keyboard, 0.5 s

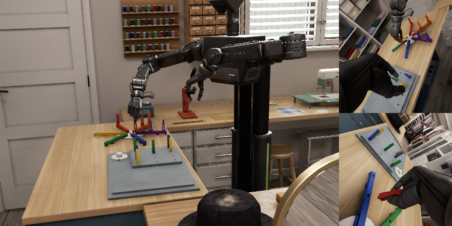R -183 454 1670, -23 96 -13, 9 -11 -99, 2, tips 13 29 104, 14 48 106, 6 38 53, -8 35 47, -18 34 43. L 98 311 1485, 0 100 0, 93 0 -37, 12, tips 13 -22 105, 12 -57 106, 6 -37 62, -9 -33 56, -18 -33 50. Base. Camera 557, -1 24 97, 100 4 0

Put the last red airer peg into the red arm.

R> a57 w118 e42 x2 L> x1
